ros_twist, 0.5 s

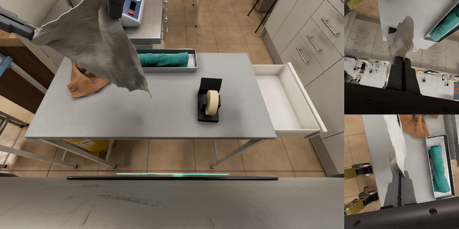R 372 93 1129, 15 35 -92, 98 3 18, 2. L 383 287 1082, 1 -78 -63, 100 0 2, 3. Base. Head 0 62. Camera 104 0 1253, 47 0 -88, 0 -100 0

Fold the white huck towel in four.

right_twist: {linear: {x: 0.009, y: -0.014, z: 0.030}, angular: {x: -0.40, y: -0.14, z: -0.14}}
right_gripper: {position: 0.005}
left_twist: {linear: {x: -0.005, y: -0.048, z: -0.033}, angular: {x: -0.19, y: 0.14, z: 0.06}}
left_gripper: {position: 0.004}
cmd_vel: {linear: {x: 0.000, y: 0.000}, angular: {z: 0.000}}
head: {pan: 0.00, tilt: 0.00}
